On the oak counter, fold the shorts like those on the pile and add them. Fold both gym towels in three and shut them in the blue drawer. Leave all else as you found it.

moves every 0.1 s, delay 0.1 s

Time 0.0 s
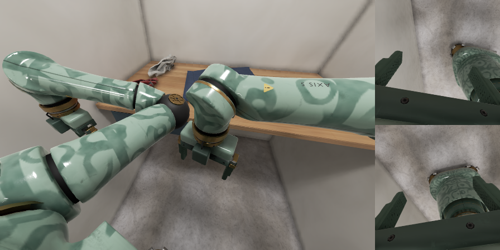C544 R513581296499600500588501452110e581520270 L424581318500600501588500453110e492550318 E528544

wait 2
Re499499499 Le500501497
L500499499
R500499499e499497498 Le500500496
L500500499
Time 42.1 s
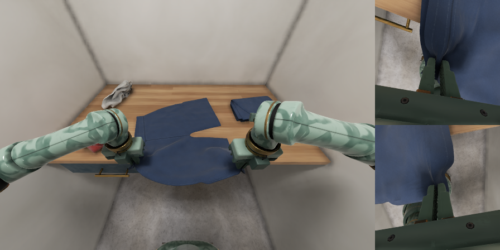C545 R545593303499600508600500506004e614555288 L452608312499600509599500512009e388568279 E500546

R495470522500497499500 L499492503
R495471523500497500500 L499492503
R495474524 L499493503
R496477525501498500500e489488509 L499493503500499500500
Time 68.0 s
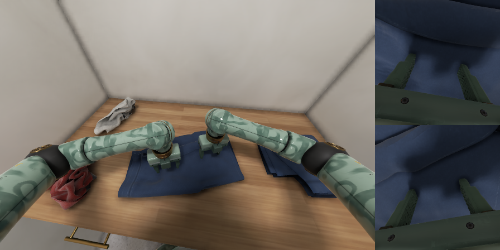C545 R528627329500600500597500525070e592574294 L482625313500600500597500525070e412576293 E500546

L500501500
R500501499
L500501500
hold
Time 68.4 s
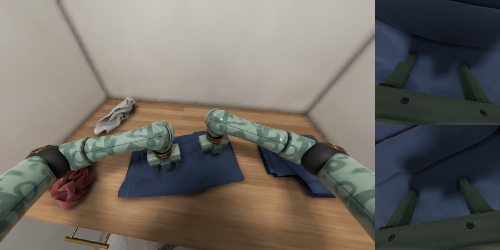C545 R528628329500600500597500525070e592574294 L482626313500600500597500525070e412576293 E500546

hold
L500500499
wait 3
R499499503499499499500 L499498503
R498498507 L498497507
R497498511 L497498511
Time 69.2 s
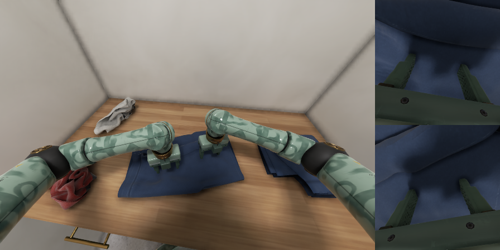C545 R528627330500600499597500526070e591574295 L481625314500600500597500525070e412576293 E500546

R497499513 L497499513
R496499514 L497499514
R495499516 L496499515
R495499517 L495500517
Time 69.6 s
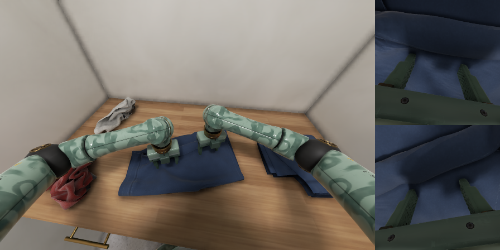C545 R526627335501600499597500526070e587573297 L480625319500600500597500525070e412575294 E500546

R495499518 L495500518
R495499518 L496500518
R495499517 L496499517
R496500515 L496500515
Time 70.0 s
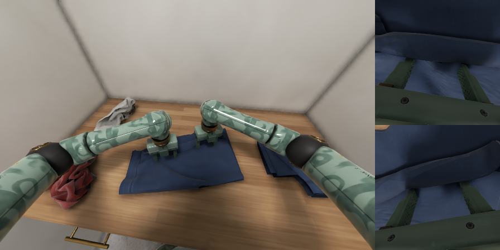C545 R524627343501600499597500526070e581572300 L478625327500600500597500525070e413574294 E500546

R497500513 L496500513
R497499512 L497500512
R497499510 L497499510
R498499506 L498499506
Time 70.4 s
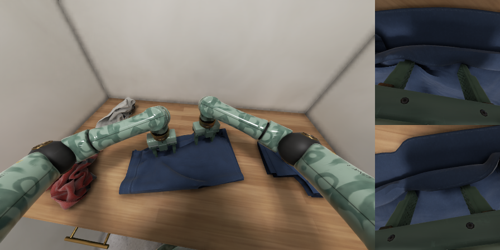C545 R523627348501600499597500526070e577571301 L477625332500600500597500525070e414574295 E500546

hold
hold
hold
hold
hold
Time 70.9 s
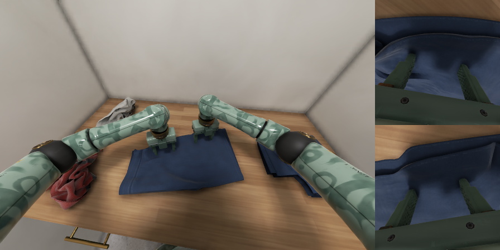C545 R523627349501600499597500526070e576571301 L476625334500600500597500525070e414574295 E500546

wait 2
R501485498501500500520 L498485500501507500520e498495502
R502472497501501501500 L496472500501515500500e496488504
R503472495 L496472501500519500500e496487505
R503482494500501500500 L496482501500519500500e498492503
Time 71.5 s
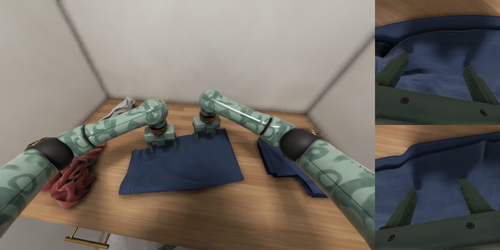C545 R523620349500600500597500525070e578569302 L475618334500600501599500512090e413571296 E500546

R503490493 L496490502500518500500e499497501
R502490492500502500500 L497491502500518500500
R503491490 L497492502500518500500
R504492490500502500500 L497492503500518500500
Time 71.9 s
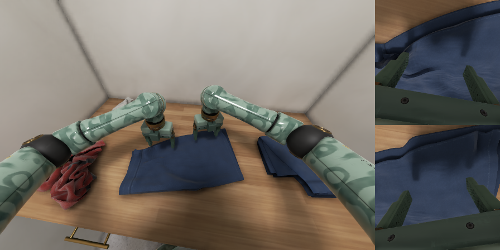C545 R525615345500600501597500523090e583565302 L474613335500600500598500482090e412569297 E500546

R503493488 L497494504500519500500
R503494487499502500500 L497494504500519500500
R503494487 L498494504500518500500
R503495487500502500500 L498495505501518500500
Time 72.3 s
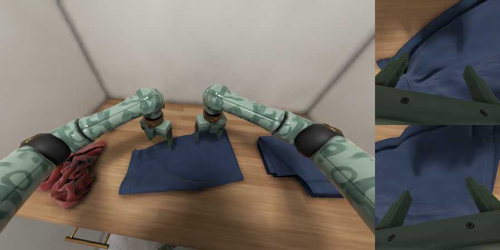C545 R526612340500600500598500521090e587564301 L472610337500600500590500456090e413568297 E500546

R502495487 L498496505501518500500e503504500
R501496486500502500500 L498496504500518500500e504505500
R501496487 L498497504500518500500
R501497487499501500500 L499498505500518500500
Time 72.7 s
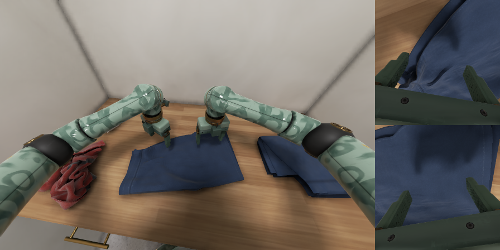C545 R526611336500600501598500518090e590563301 L472609338500600500577500436090e414569297 E500546

R500498487499502500500e503501498 L500498505500518500500
R499498488 L500498505501518500500
R498498488500502500500 L500499504501518500500
R497499489 L501499504500519500500
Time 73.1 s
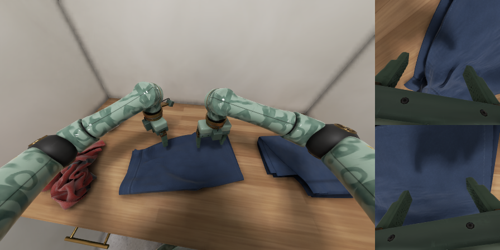C545 R526610330500600500599500516090e592562300 L472609341500600500555500416090e416571297 E500546

R496500490500501500500 L502499504500519500500
R496500491500501500500 L503499504500518500500
R496500490500502500500 L504500505501518500500
R495500490500502500500 L505500505501518500500e510507501
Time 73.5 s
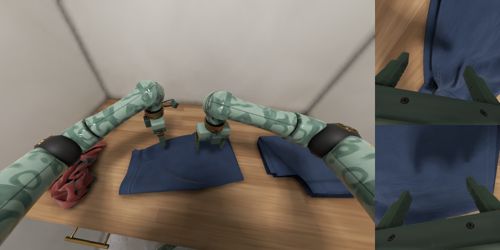C545 R524610326500600501599500514090e592562300 L473608343500600500530500404090e419572298 E500546

R495500490 L506500505500518500500e512507501
R495500490500501500500 L507500505500518500500
R495499490500502500500 L507499506501518500500
R495500490 L507500506501518500500
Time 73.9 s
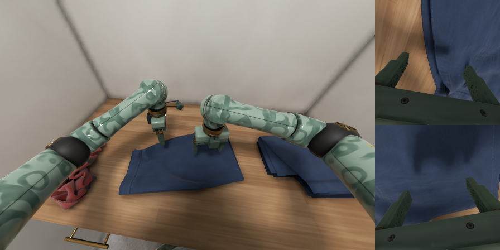C545 R522610322500600501599500511090e591562300 L475608345500600500503500400090e423573298 E500546

R495500490499502500500 L508500506500518500500
R495500490 L509500506500518500500
R495500491500502500500 L510500506500519500500
R494500490 L510501505501519500500e510498503
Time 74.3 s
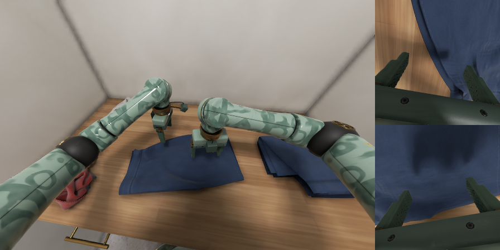C545 R520610318500600500600500509090e590561301 L479609348499600500476500403090e429574299 E500546

R494501491500501500500 L510501505501518499500
R494501491500502500500 L510500505501518499500
R495501491 L510500504500518500500
R495500492500501500500 L509500504500518500500
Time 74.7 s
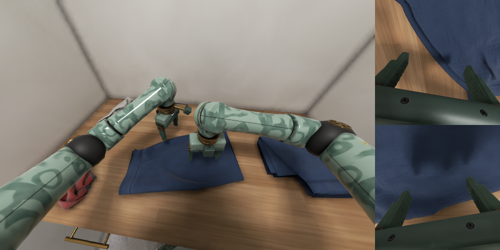C545 R518610315500600501600500506090e589561302 L483609350500600500451500413090e434574300 E500546

R495500493500501500500 L509500504500518500500
R494501493500502500500 L509501503501518500500
R494502494e495505500 L510502502501518500500
R494502494 L510502501500519499500
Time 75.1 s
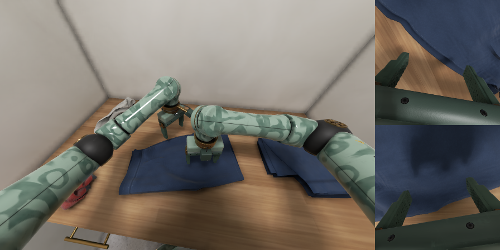C545 R515611312500600501600500504090e587562302 L487610352499600500430500429090e439574301 E500546

R493503495 L510503501500519499500
R491504495500501500500 L511504501501518500500
R491505496 L512505501501518500500
R490506497 L513506500500518500500
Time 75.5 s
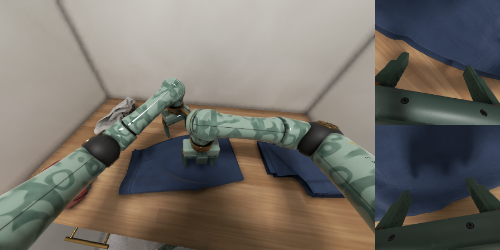C545 R512613310500600501600500503090e584563303 L492612353500600500413500451090e444575300 E500546

R490507498 L512507499500518500500
R489508498500501500500 L513508499501518500500
R488508498 L513508499501518499500
R488508499 L514508498500518499500
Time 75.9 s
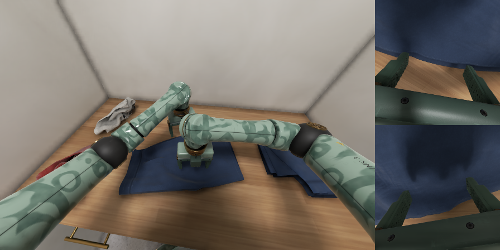C545 R507616310500600500600500502090e579565303 L497615352500600500403500475090e449575300 E500546

R487508499500501501500 L514509498500518500500
R488508499 L513508498501517500500
R493505499 L508504498501511500500
L503501499
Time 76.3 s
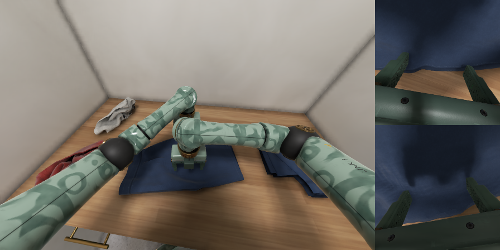C545 R503620309500600500600500501090e575568303 L502618352500600500400500498090e453576299 E500546

hold
L500500500500500500500
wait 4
L500499499
L500498499
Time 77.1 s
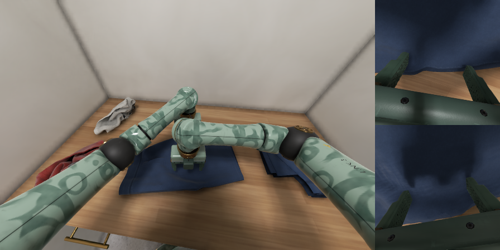C545 R503620309500600500600500502090e575568303 L502618352499600500400500498090e454575299 E500546

hold
hold
hold
R500504500 L500504499
R499512500 L499512498499500499500
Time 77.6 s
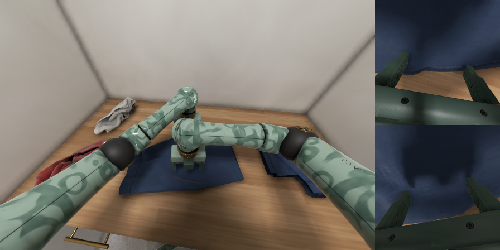C545 R503620309500600500600500502090e575568303 L502618352500600501400500498090e454576299 E500546

R499517499500500499500 L499518497
R500517499 L499517498
R500513500 L500513498
R500508500 L501507499
